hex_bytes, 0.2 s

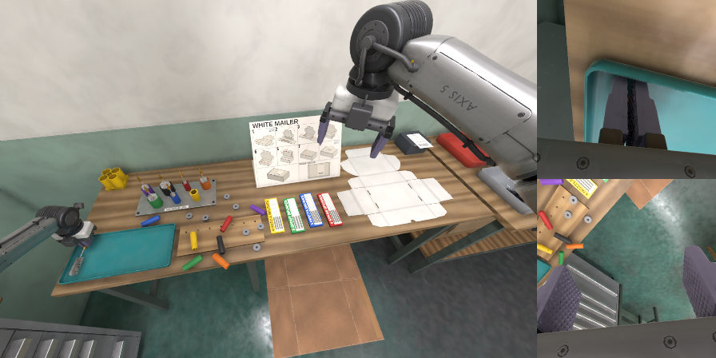R 161 250 313, 0 100 0, 91 0 -42, 94. L -694 719 301, -17 98 -3, 97 17 17, 4. Camera 741, 0 76 65, 100 0 0

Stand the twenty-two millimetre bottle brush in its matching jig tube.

8008008008008008000007FE7F579E800800800FEB
